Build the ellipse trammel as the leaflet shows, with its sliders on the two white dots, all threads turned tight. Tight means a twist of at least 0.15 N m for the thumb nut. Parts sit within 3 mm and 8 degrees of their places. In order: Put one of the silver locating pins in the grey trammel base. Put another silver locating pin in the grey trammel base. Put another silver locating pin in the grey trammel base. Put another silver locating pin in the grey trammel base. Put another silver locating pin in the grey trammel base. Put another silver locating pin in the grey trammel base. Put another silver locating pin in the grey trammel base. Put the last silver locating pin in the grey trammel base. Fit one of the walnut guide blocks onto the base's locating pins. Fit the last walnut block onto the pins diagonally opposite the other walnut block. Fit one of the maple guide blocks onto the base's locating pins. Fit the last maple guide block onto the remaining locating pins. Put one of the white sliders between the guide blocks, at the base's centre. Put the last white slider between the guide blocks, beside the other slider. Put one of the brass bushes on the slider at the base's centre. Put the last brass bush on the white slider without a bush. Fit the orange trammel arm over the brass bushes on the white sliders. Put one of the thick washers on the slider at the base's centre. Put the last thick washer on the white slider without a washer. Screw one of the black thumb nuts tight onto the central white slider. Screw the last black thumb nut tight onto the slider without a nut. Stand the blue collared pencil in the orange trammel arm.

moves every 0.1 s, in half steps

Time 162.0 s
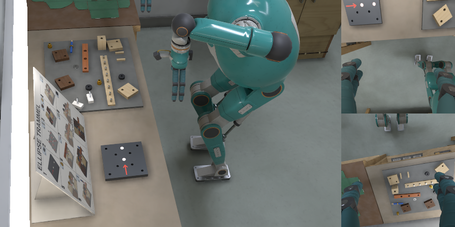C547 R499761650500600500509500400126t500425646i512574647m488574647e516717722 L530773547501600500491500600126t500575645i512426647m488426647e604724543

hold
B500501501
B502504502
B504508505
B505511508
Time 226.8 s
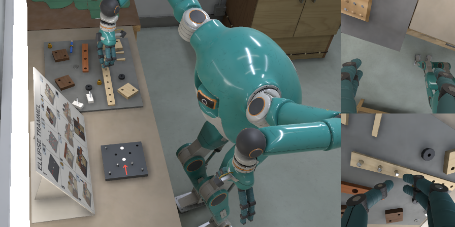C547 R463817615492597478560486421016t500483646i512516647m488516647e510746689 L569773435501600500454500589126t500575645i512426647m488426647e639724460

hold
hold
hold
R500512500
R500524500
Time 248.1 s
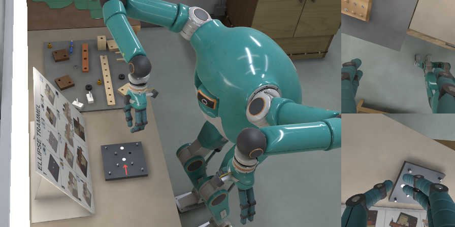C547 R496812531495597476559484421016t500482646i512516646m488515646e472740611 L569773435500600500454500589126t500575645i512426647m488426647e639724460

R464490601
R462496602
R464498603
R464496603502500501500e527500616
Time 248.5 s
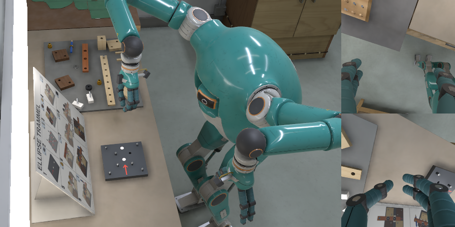C547 R487810554494597476559484421016t500483646i512516646m488515646e473741637 L569773435500600500454500589126t500575645i512426647m488426647e639724460

R464496603e537502616
R462496602e546510613
R461498604e555512611
R462498602502500501500e563510602
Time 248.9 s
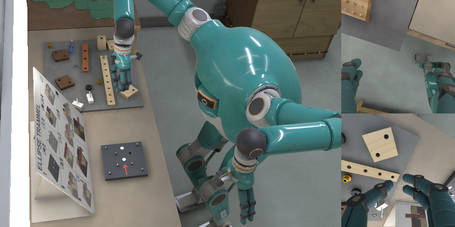C547 R479810577493597476559484421016t500483646i512516646m488515646e483742663 L569773435500600500454500589126t500575645i512426647m488426647e639724460

R462496602
R462496602
R462496602
R462496602502500501500
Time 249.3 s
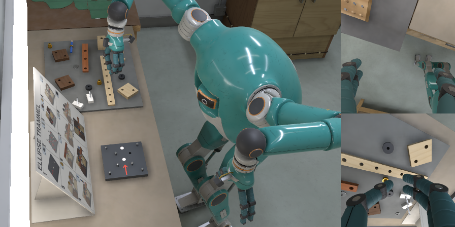C547 R471809600493597476559485421016t500483646i512516646m488515646e500745682 L569773435500600500454500589126t500575645i512426647m488426647e639724460

R462496602
R462498602e567512542
R464502601502500501500e561514534
R465506593e550514527
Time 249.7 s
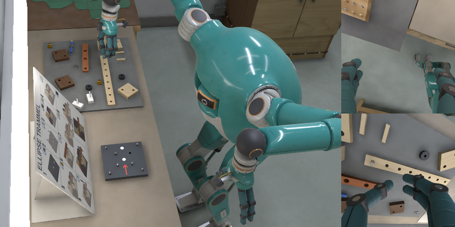C547 R463809623492597477559486420016t500483646i512516646m488515646e516747692 L569773435501600500454500589126t500575645i512426647m488426647e639724460

R472520576
R479534556502500501500
R488540532
R495534512
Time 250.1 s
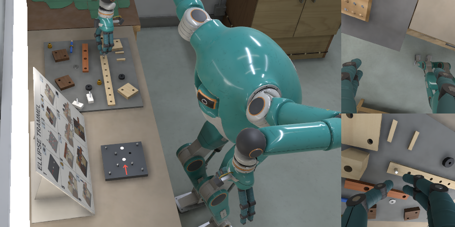C547 R459816634492597477559486420016t500483646i512516646m488515646e521748694 L569773435501600500454500589126t500575645i512426647m488426647e639724460

R499520502
hold
hold
R501500498
hold
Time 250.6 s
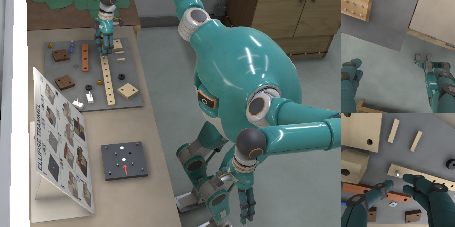C547 R459817633492597478559487420016t500483646i512516646m488515646e521748694 L569773435501600500454500589126t500575645i512426647m488426647e639724460

hold
hold
R500512500
R501524498
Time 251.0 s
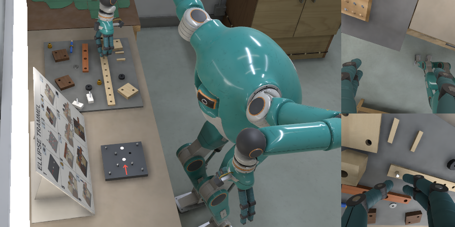C547 R459819633492597478559487420016t500483646i512516646m488515646e520748694 L569773435501600500454500589126t500575645i512426647m488426647e639724460

R501526498
R498522499
R500512500
hold
Rt500505500i500496500m500496500
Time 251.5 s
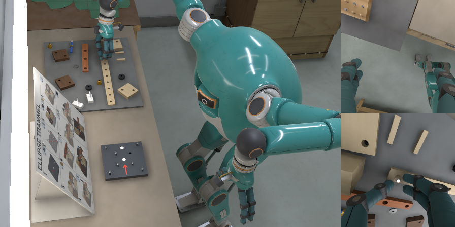C547 R459823633491597478559487420015t500483645i512516646m488515646e519748694 L569773435501600500454500589126t500575645i512426647m488426647e639724460

hold
Rt500505500i500495500
R500502500t500505500i500495500m500496500
Rt500505500i500495500m500496500
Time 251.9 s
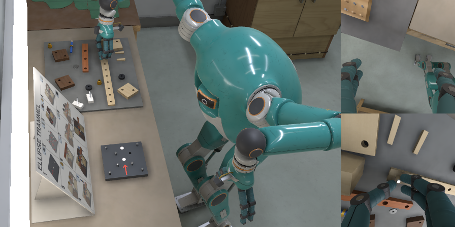C547 R459823633491597478559487420005t500489645i512511647m488511646e519748694 L569773435501600500454500589126t500575645i512426647m488426647e639724460

Rt500505500i500495500m500496500
Rt500499500i500500499m500496500
Ri500500499m500496500
Rt500502499i500497499m500501500
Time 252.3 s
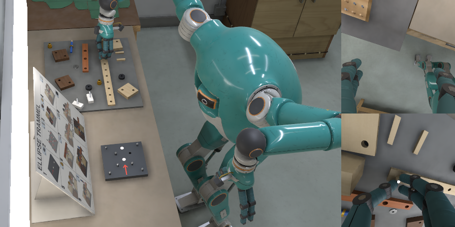C547 R459823633491597478559487420001t500491645i512511647m488507646e519748694 L569773435501600500454500589126t500575645i512426647m488426647e639724460

Rt500505499i500495499m500499499
hold
Ri500495498
hold
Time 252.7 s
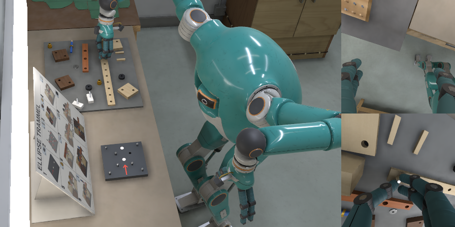C547 R459823633491597478559487420000t500492645i512510647m488506646e519748694 L569773435501600500454500589126t500575645i512426647m488426647e639724460

Ri500494498
hold
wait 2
R500490500
R501480498
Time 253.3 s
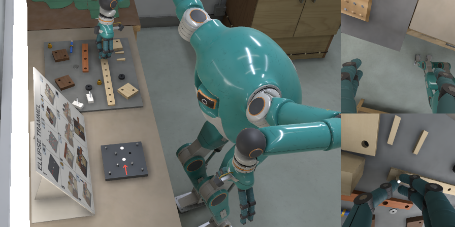C547 R459822633492597478559487420000t500492646i512510647m488506646e520748694 L569773435501600500454500589126t500575645i512426647m488426647e639724460

R502466494
R505458485
R510460461
R519468435e469502487
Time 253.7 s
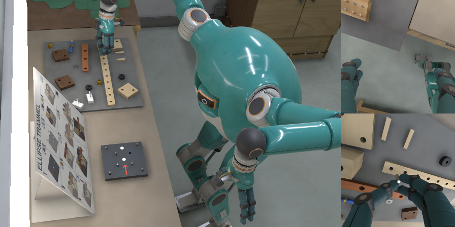C547 R460814629491597477559487420000t500492646i512510647m488506645e519747694 L569773435501600500454500589126t500575645i512426647m488426647e639724460

R525480416e454500479
R527490407e442494469
R528496403
R529500401500500497500
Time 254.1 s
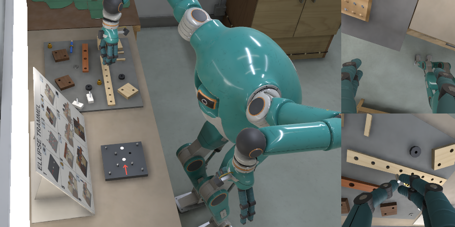C547 R466811609491597478559487420000t500492646i512510647m488506645e507746687 L569773435501600500454500589126t500575645i512426647m488426647e639724460

R529500401
R528498403
R528498403
R529498401
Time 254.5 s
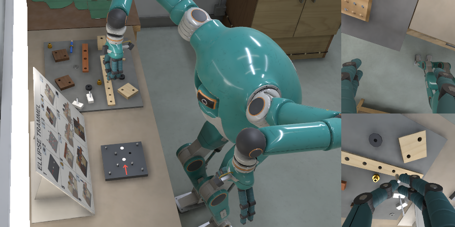C547 R472811587493597478559486420000t500492646i512510647m488506645e490744673 L569773435501600500454500589126t500575645i512426647m488426647e639724460

R529498401498500499500e438486415
R527496402e446482406
R528498403e451486403
R529498401498500499500e458490398
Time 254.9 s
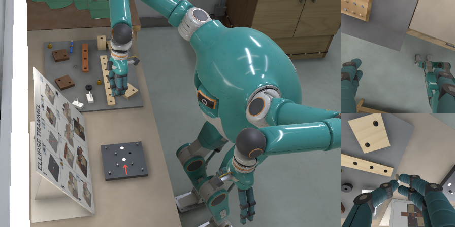C547 R479810565493597478559486420000t500492646i512510647m488506645e478741652 L569773435501600500454500589126t500575645i512426647m488426647e639724460

R529498401e467492398
R528498403e475494397
R528498403497500500500e485494395
R529498401
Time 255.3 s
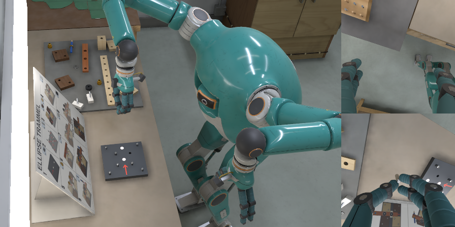C547 R485810543494597477559485420000t500492646i512510647m488506645e472739628 L569773435501600500454500589126t500575645i512426647m488426647e639724460

R529498401498500499500
R528498403
R527504407498500499500e512502403
R525512413
